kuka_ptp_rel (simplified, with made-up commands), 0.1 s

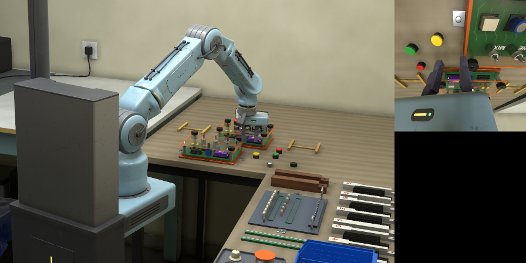R joints 8 54 1 77 -17 58 -50, 678 -78 65, 0 0 -100, -48 88 0, 32. Torso joints 578. Base. Camera -1335 -1072 775, 82 49 -30, 52 -85 4

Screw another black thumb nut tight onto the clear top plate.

PTP_REL {A1 -0.71, A2 -0.45, A3 0.01, A4 1.08, A5 0.23, A6 -0.72, A7 0.94}
